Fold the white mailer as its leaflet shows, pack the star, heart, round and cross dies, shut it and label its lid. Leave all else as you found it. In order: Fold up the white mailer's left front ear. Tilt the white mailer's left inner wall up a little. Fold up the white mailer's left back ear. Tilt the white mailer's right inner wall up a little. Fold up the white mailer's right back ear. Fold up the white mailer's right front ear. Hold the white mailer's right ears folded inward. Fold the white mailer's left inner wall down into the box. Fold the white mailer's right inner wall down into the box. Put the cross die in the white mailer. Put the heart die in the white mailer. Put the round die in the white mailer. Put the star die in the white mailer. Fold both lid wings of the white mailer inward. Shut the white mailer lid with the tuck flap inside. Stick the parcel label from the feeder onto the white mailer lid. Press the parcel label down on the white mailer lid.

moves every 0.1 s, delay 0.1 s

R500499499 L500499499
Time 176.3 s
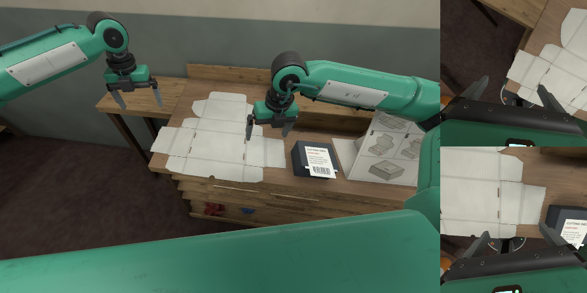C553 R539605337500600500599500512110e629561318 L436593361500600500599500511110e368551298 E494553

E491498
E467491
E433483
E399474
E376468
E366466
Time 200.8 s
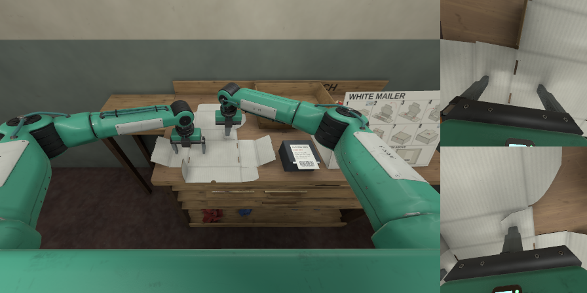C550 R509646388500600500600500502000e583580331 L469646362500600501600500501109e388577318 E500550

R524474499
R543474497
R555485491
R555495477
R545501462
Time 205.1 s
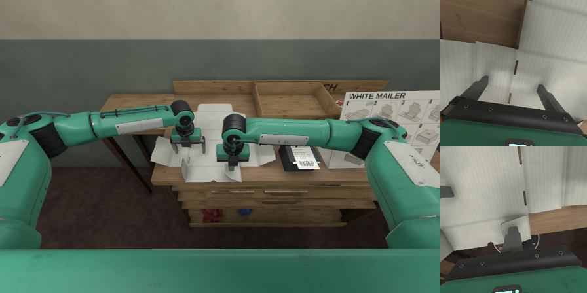C550 R511643337501600500600499502000e604583324 L469646362500600500600500500109e388576318 E500550

R499504500
R510488500
R524474500500501501500
R538474498500505501500
R544485494499512502500
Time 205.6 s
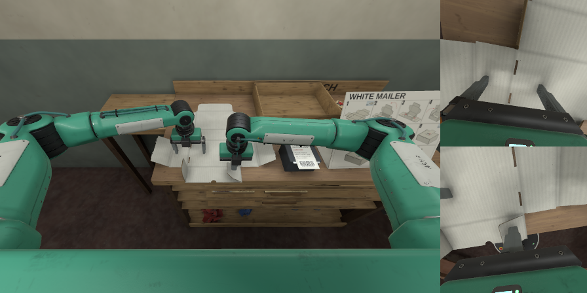C550 R517639337500600500600500500000e607582323 L469646362500600500600500500109e388576318 E500550

R534496487498528504500
R519501480497542505500
R509504477496548506500
R505504478496549506500
R499503481496550505500e511510487
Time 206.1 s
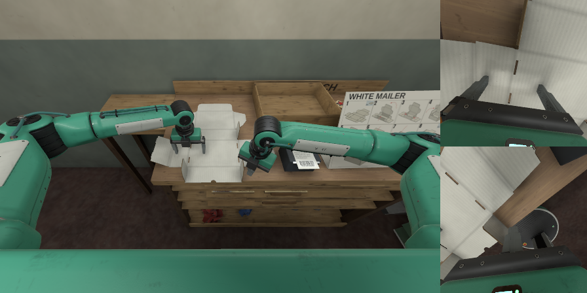C550 R529638328491600499580507441000e624583311 L469646362500600501600500500109e388576318 E500550

R492502484495551503500e501513494
R484503487494551501500e489517502
R479503490493547500500e481517508
R484501495496530500500
hold
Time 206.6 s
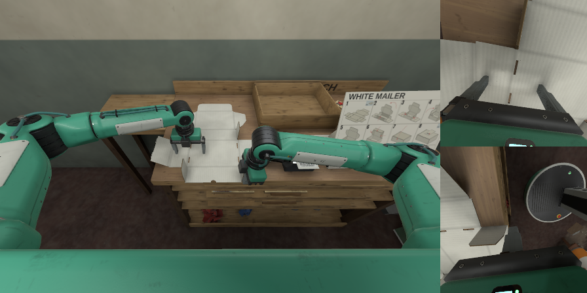C550 R523639321487599499506500400000e623591309 L469646362500600501600500500109e388577318 E500550

hold
R500499500
hold
hold
R501497508
R502493516500500501500
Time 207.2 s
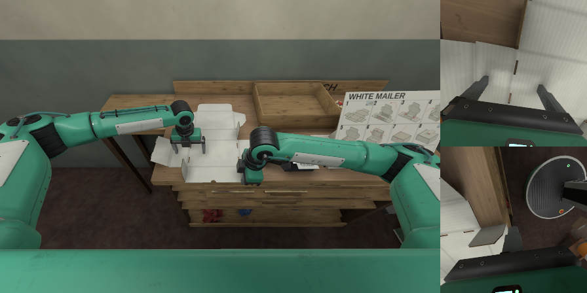C550 R522639321487599500502500400000e622592310 L469646362500600501600500500109e388576318 E500550

R501486519
R500482519
R500482523
R500484528500500500500
R499487532
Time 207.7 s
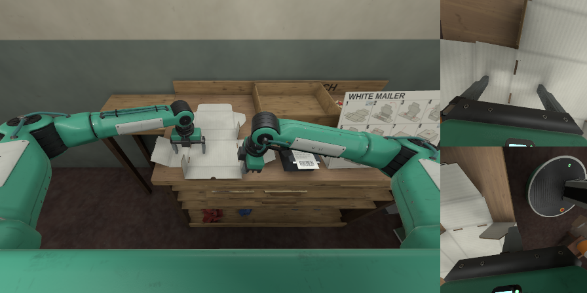C550 R523632330486599499502499400000e621588312 L469646362500600501600500501109e388577319 E500550

R499492534
R500498537
R500502540
R500507540
R500510536
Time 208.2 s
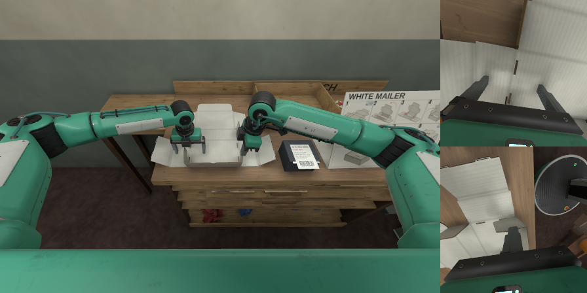C550 R523628347486599498502499400000e617584316 L469646362500600501600500501109e388577318 E500550

R500508522
R500503505
R500495485
R500490469
R500486460
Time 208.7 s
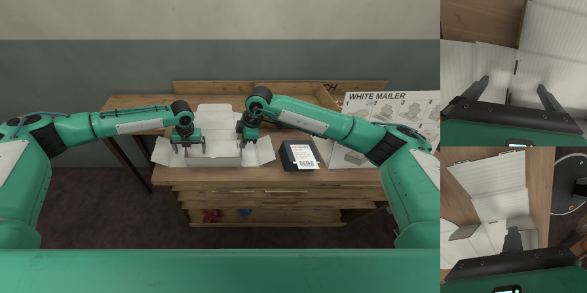C550 R523630355486599499502499400000e615584317 L469646362500600500600500501109e388576318 E500550

R500485465500500500540
R500483496497500500540
R499485530494500500540
R498492551493500500540
R498500556492500500540
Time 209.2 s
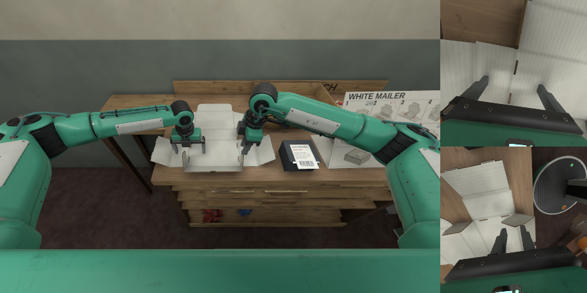C550 R523622349486599496502496400039e616582318 L469646362500600501600500501109e388577318 E500550

R499504557492500499540
R499504557492500500532
R499505557492500500500
R499509553493500500500
R498527533495500499500
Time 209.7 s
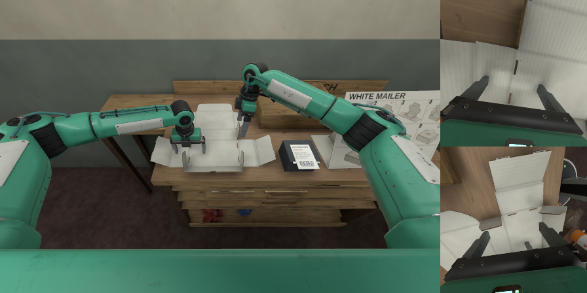C550 R522623379486597480502480402110e598578327 L469646362500600501600500501109e388576318 E500550

R498541512498500499500
R500532501
R501512500
R500501500
hold
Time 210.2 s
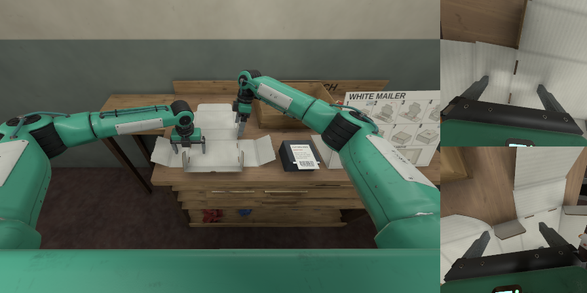C550 R521636387487596475502475403110e589582329 L469646362500600501600500501109e388576318 E500550

R500500498
R501495492
R502491484
R502485481
R501482480
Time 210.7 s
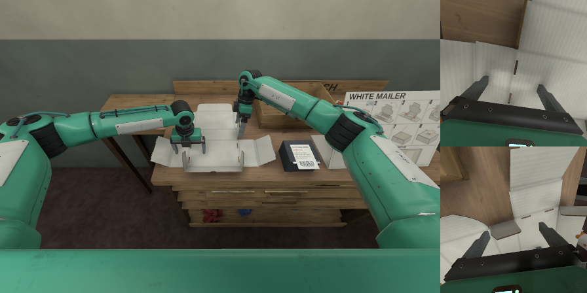C550 R522634384487596476502476403110e592582328 L469646362500600501600500501109e388576318 E500550

R499482477
R500484473
R500488469
R500492466
R500499465
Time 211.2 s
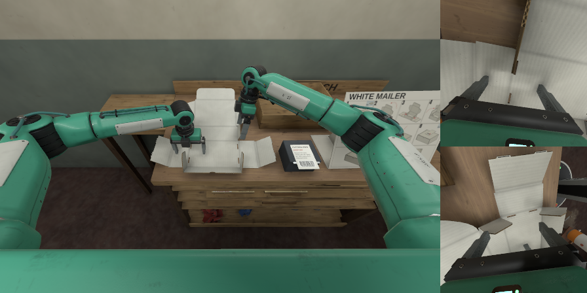C550 R522625372487597478502478403110e601580325 L469646362500600500600500499109e388576318 E500550

R500504466
R500508470
R501511475498500500500
R501514483504500500500
R501515492510500500500
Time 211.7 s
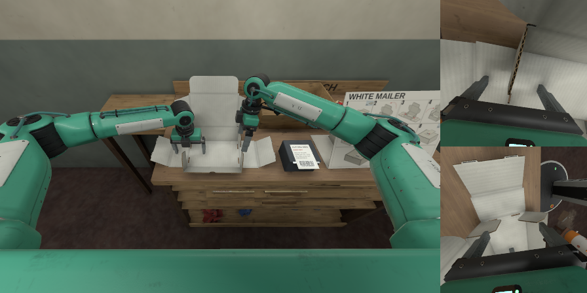C550 R522625357486597478502478402110e609583321 L469646362500600501600500499109e388576318 E500550

R501511505511500500500
R500506516508500500500
R499505522506501500500
R499507521505500499500
R500510513503500499500
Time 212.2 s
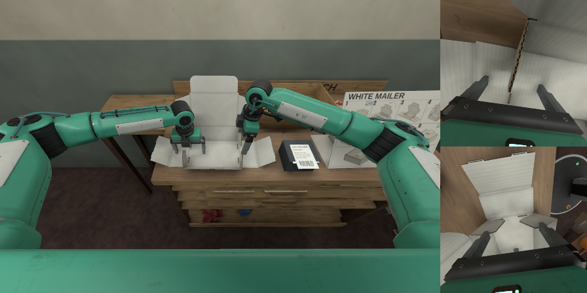C550 R523627361485599497502497400110e613583320 L469646362500600501600500499109e388577319 E500550

R500513505501500500460
R500516499502500500460
R500519497503500500460
R500519497502500499460
R500518498501500499476
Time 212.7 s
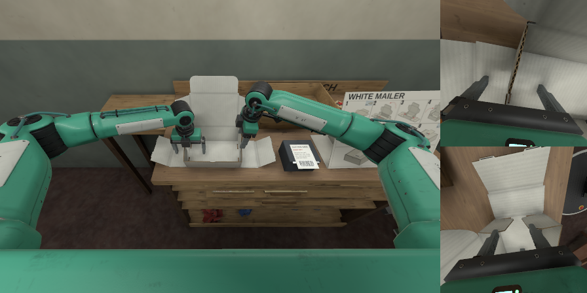C550 R522629364485599507502507400060e614584319 L469646363500600501600500499109e388577319 E500550

hold
R501512500499500500500 L499507498
L499485499499499500500
L499460499499498500460
R501509501 L496442501500499498460e490471499
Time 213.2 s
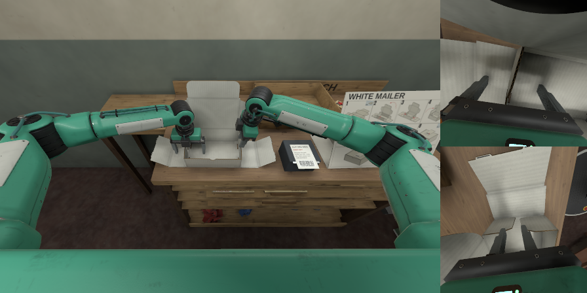C550 R522631363485598509502510401033e615584318 L469645362500600500600500499110e388576318 E500550

R500507501 L490445500500499495460
L471468501500499487460
L452492500500500479460
L441503499500500475460
L441504499500500474469
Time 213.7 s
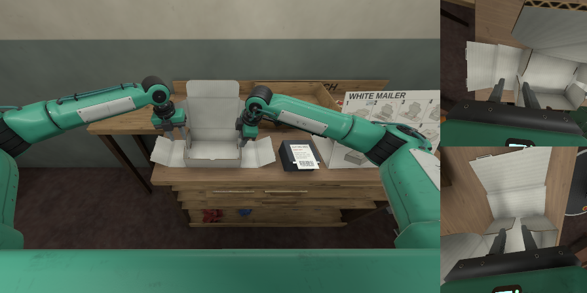C550 R522631363485598509502510400034e614584317 L457624362518598500598482501031e371569307 E500550

L444506500500500474500e460510445
L447511502500500475500e471510453
L454526506500500484500e485512471
L463539509e497513490
L481530506500500500500
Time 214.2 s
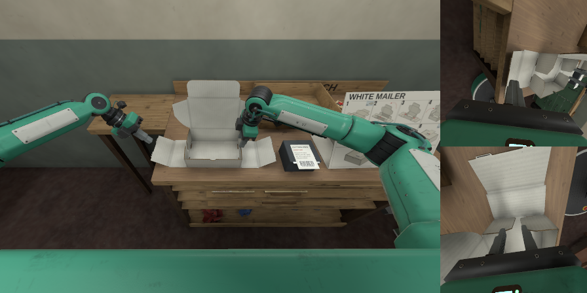C550 R523631363485598509502510400035e615584318 L429630363557582500582443501000e353575281 E500550

L495511502
hold
hold
R501508500
hold
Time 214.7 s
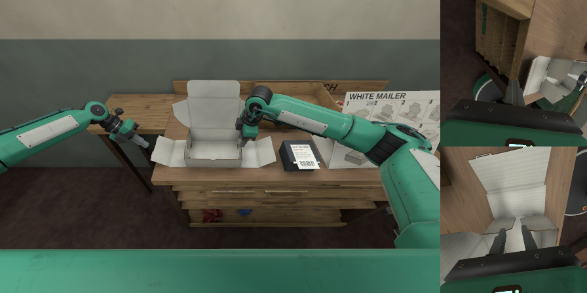C550 R523631363485598509502510400035e615584318 L424638364557582501582443501000e353577281 E500550

L502500501
hold
hold
hold
R501511500505501499500
R501514500510502499489
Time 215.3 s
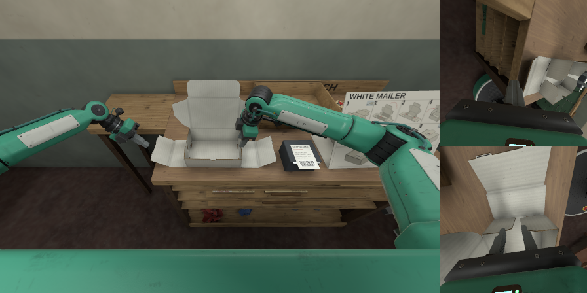C550 R522631363485598510502510401034e615584318 L424638365557582500582443501000e354577281 E500550

R501514499507501500500
R502510500502501500500
R502509500
hold
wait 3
L517508501500501500500
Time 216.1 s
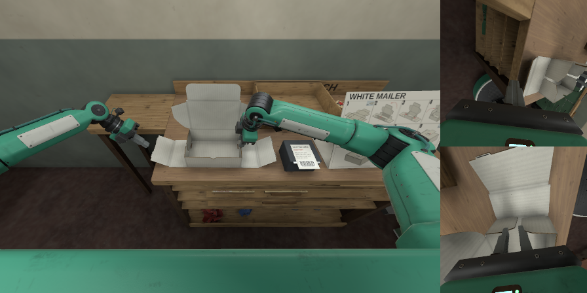C550 R523632363485597520500520402022e617585316 L424638365557582500582443501000e354577281 E500550

L532515502500503500500
L535504501
L529487500
L527481499
L527488499
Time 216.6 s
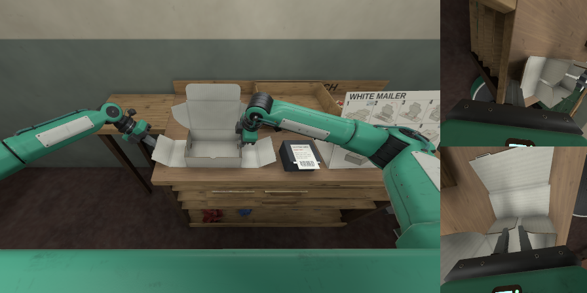C550 R522632363485597520500520402022e617585316 L436639365557582499582443499000e357580286 E500550

R501509500 L521506500
L514520500e508507508
L513510499500500501500
L514490499500500502500
L515479499500500502500
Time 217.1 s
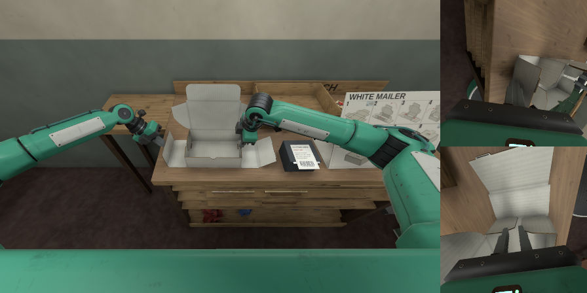C550 R523633363486597520500520402022e617585316 L446641365557582499582443499000e361581291 E500550

L515478500500500502525
L517480500
L519483500500500500538
L521486500
L524488500500500500523
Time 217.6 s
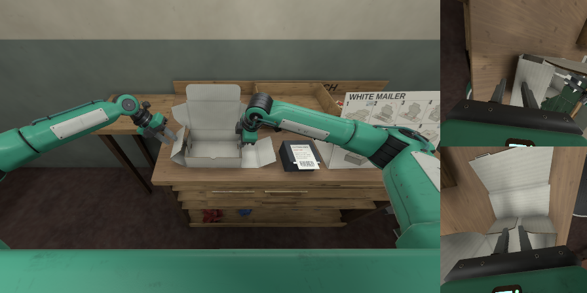C550 R523632363486597520500520402022e617585316 L453631365555584499584445499045e363578295 E500550

L528492500500500501500
L530494499500500503509e516496519
L531498499500500507500e521493524
L529501500500500511500e524492526
L518502500500500508500
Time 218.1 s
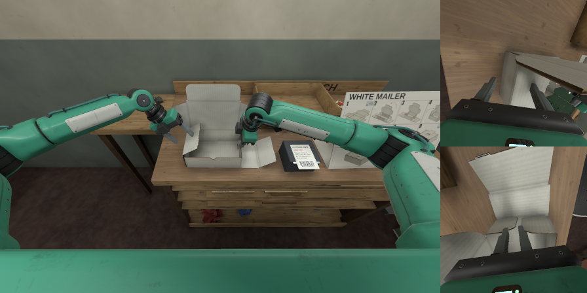C550 R522633363486597520500520402022e617585316 L467627365550586499586450499076e370576303 E500550

L507500500
L500500499
L500500499500500500486
hold
hold
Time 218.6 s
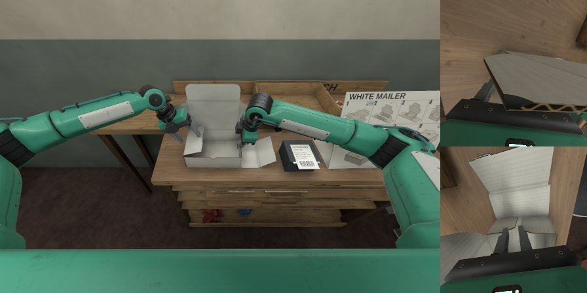C550 R523632363486597520500520402022e617585316 L472627365544590499590456499068e374575308 E500550

hold
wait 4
L504507499500501511500
L508513499502501522496
L508514500507500527500
L503513500512499526500
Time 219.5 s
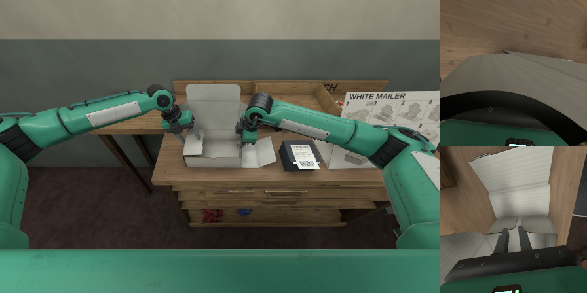C550 R523632363486597520500520402022e617585316 L473630364531595500595469498058e380572313 E500550

L499512500515498519500e519489514
L497512500516498512491
L495512500517499506500
L496512500516500502491
L495509500515500500500
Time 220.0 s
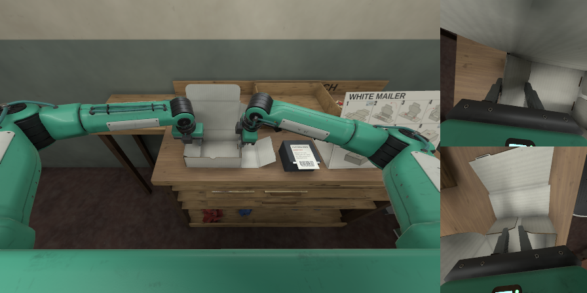C550 R522632363485597520500520402022e616585316 L472636365501596526600500498049e386569318 E500550

L495507500514500500491
L495505499513500500500
L496504499511500500490
L495503500507500500491
L496504500502500500490e497500498
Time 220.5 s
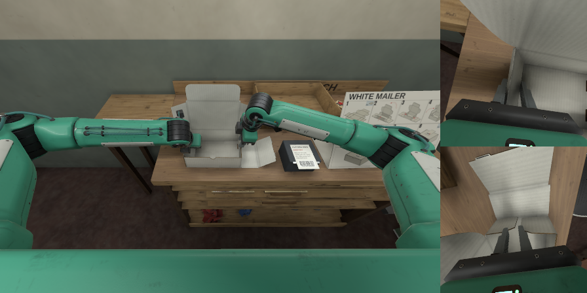C550 R522632363485597520500520402022e616585316 L470640365501587550600500498027e382573315 E500550

L496506500
L496508500499500501482
L498507500
L501506500
L501512500
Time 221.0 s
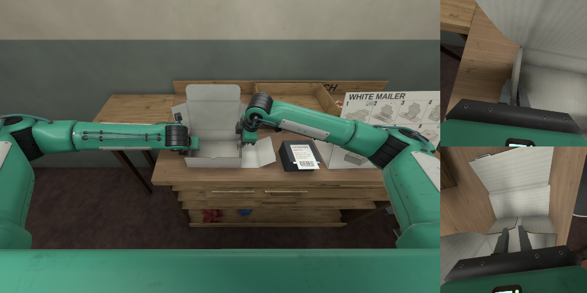C550 R523633363486597520500520402021e617585316 L468641365500585552600501498012e381573314 E500550

L500519500
L500525499
L500526499
L500525500499500500496
L500522500501500500510
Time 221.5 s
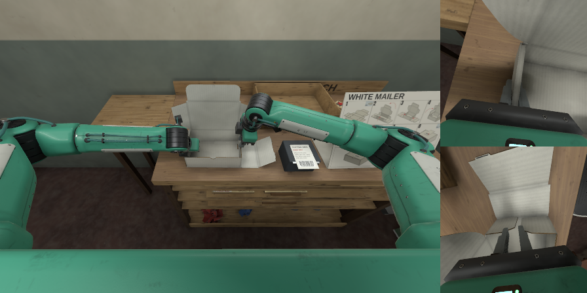C550 R522633364485597521500521402022e616586317 L468644365500586551600501499010e381575314 E500550

L500521502503500500503
hold
hold
L499519503505500501500
hold
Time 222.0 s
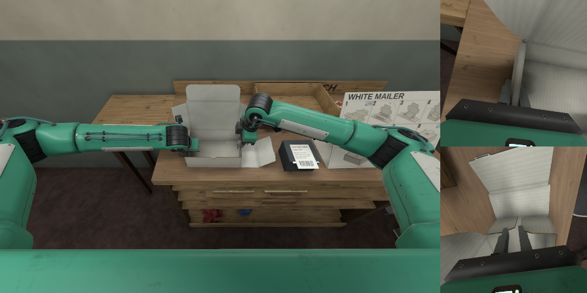C550 R522633364485597520500521402022e616586317 L468645365501588548600500498013e381575315 E500550

hold
R504496502500492500479 L500512503505500501497e503505501
R509486504502484500500 L501506503
R517486507504477501500 L501504503
R524493507505473501500 L501505503
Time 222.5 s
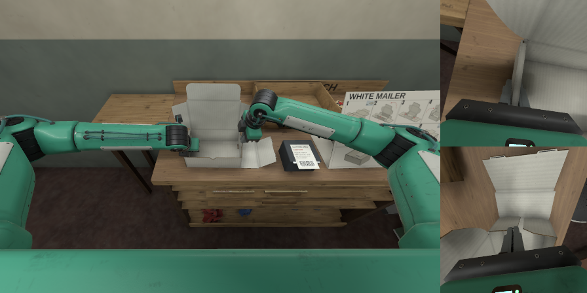C550 R525629364482596520515523404000e619583315 L468644364501588548600500498011e381574314 E500550

R528498507505470501500
R527499507505470502500
R527500508506470502500
R527501507506470502500
R527501507506469501500
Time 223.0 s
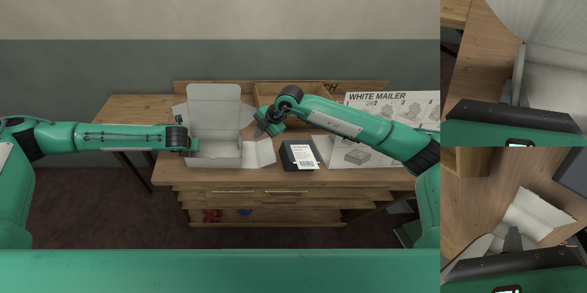C550 R539628368469594516561533427000e631581306 L468644364501587549600500498010e381574313 E500550

R527501506506469501500
R527501506506469501500
R526501506506470502500
R524502505506470502500
R523505504505471501500
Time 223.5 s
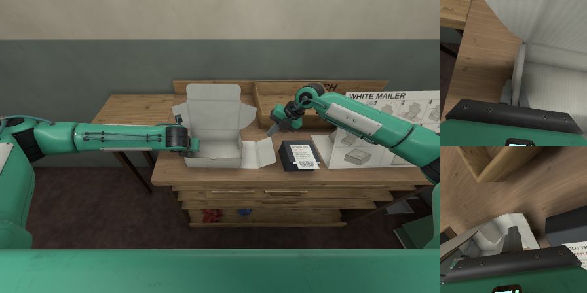C550 R553629372459591506588541474000e638580299 L468644364501587550600500498010e381574313 E500550

R528516504504479500500
R532526503502488500500
R523521501501495500500
R509508500
hold
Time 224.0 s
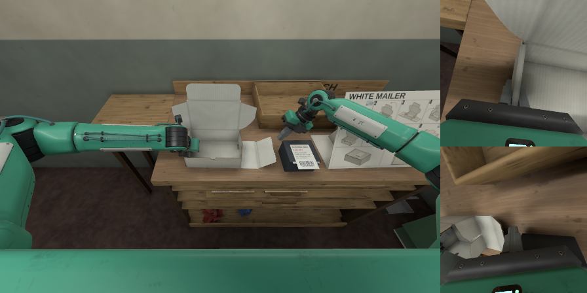C550 R566637373458591499591542500000e640582295 L468644364501587550600500498010e380574313 E500550

hold
R485512500495501500500
R472520500492502502500
R469510500494502509500
R474492500498502516500
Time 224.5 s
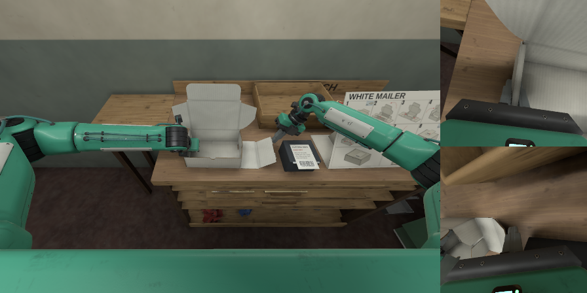C550 R559642373456589494590544496000e636585299 L468644364501587550600500498010e381574313 E500550

R475485500500502513500
R474489500500501506500e492502508
R478505500e490503509
R486519500
R488510500502500499500
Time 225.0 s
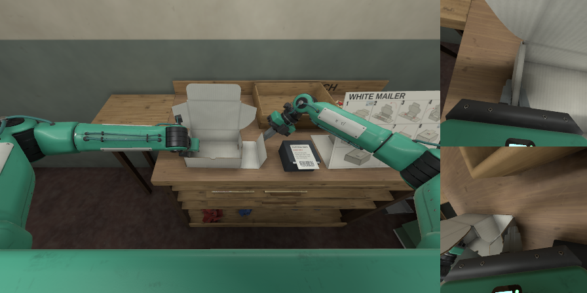C550 R547640374443582494582557494000e633588301 L468644364501587550600500498010e381574313 E500550

R487490500504500498500
R486479500507500497500
R486479499509500498525
R484481500511500499500
R481482500511500499540
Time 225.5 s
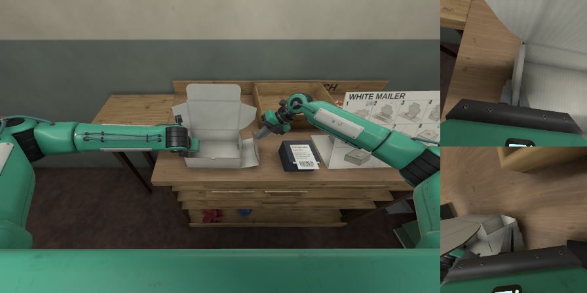C550 R541635374445584503584555499014e632587302 L468644364501587550600500497010e380574313 E500550

R479485499510500499524
R477488497507499500526
R474492490502499499500
R470495483497500497509
R468499477491501493500
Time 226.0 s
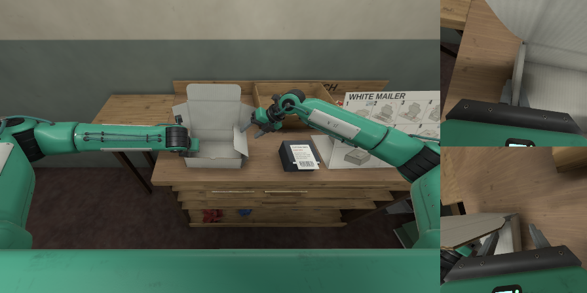C550 R529628371447584512585553506075e631586304 L468644364501587550600500497010e380574313 E500550

R471502477487501490486
R482502484491500492500
L500507501502499500497
hold
L500507501
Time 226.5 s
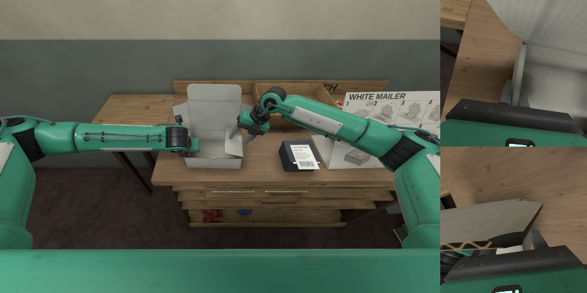C550 R519629363456590501590544499062e622584312 L468644364501587550600500497010e381574314 E500550

R500500500
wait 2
R496506499499501489500
R493512497499502478496
R493514498504503473500
R498514499510502474500
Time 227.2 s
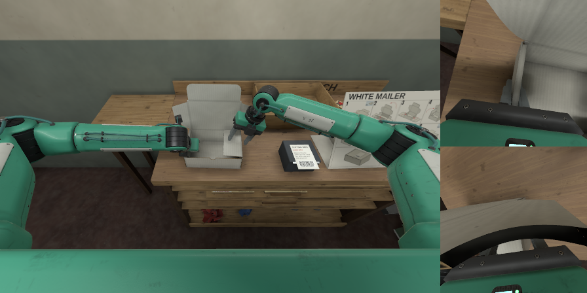C550 R518631363470595501595530497058e616582317 L468644364501587550600500497010e380574313 E500550

R502513500514502480500
R504512500516502487491
R505512499516501493500
R505511499516500497491
R506509499515500499500
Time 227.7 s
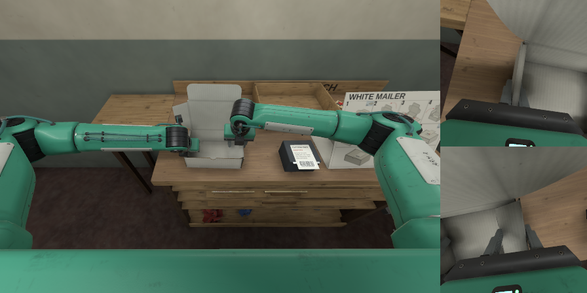C550 R519638363501597526600500496049e608578323 L468644364501587550600500497010e381574314 E500550

R506507500515500499492e507502496
R506505500513500499500
R506504499511500499491
R506504499506500499500
R506504500502500499491
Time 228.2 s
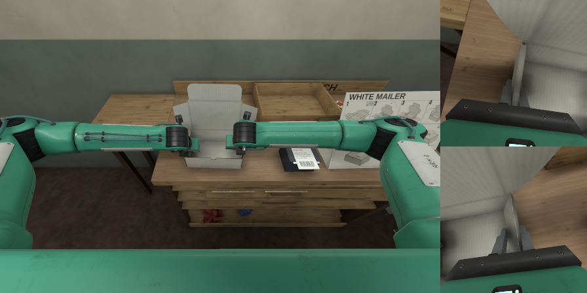C550 R521641363501587550600500496026e611580321 L469644364502587550600500497010e381574314 E500550

R505506500
R505507500499501499490
R504507500499501499488
hold
R501505500
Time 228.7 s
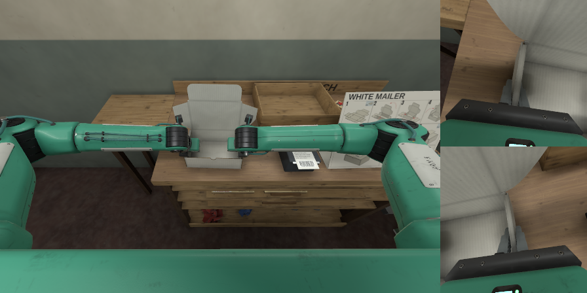C550 R522642363502586552600500496011e612580320 L469644365502587550600500497009e381574314 E500550

R501506500
R501512500499501499496
R502519500
R502525500
R503527500
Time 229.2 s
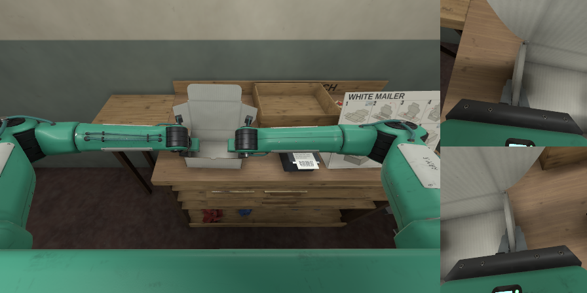C550 R522644363502585552600500497009e612581320 L469644365502587550600500497010e381574314 E500550

R503526500
R503522501501500499510
R503521502503500500503
hold
hold
